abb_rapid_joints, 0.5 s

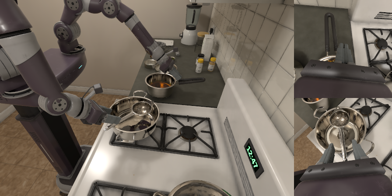R joints 27 7 54 107 92 44 15, 403 -189 158, 47 54 -70, 77 -64 2, 56. L joints 4 35 49 58 125 14 43, 664 192 132, 71 -14 -69, -19 -98 0, 3. Torso joints 859. Camera 611 -603 590, -13 78 -62, 99 15 -1
T_ROB_R: MoveAbsJ [26.9,7.3,53.6,107.0,92.1,43.9,15.4], vmax, fine, tool0;
T_ROB_R: g_MoveTo 56.0;
T_ROB_L: MoveAbsJ [4.4,35.2,49.0,58.2,125.1,13.7,43.3], vmax, fine, tool0;
T_ROB_L: g_MoveTo 3.1;
Set_torso [858.8];

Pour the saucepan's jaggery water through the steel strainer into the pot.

T_ROB_R: MoveAbsJ [26.9,7.1,53.7,107.2,92.1,44.0,15.3], vmax, fine, tool0;
T_ROB_L: MoveAbsJ [3.9,57.7,26.8,54.4,114.1,10.9,55.9], vmax, fine, tool0;
T_ROB_L: g_MoveTo 6.6;
